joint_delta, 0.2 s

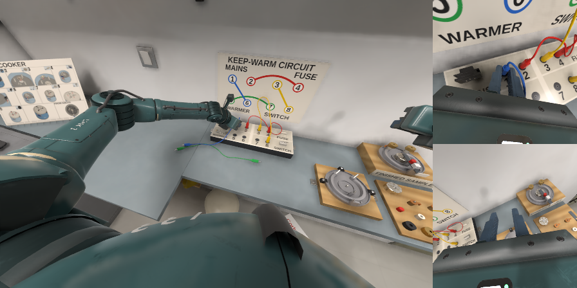R joints 127 72 -122 126 -132 68 -101, 514 -343 1175, 78 -21 -59, -26 -97 -1, 30. L joints 78 30 -100 75 56 -28 36, 666 99 959, 65 -36 -67, -50 -87 -1, 14. Torso joints 481. Base. Head 18 47. Camera 106 25 1409, 65 21 -73, 31 -95 0

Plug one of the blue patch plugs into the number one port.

R499500500501499500501500 L506522505536489484512516 B500500500 E499499
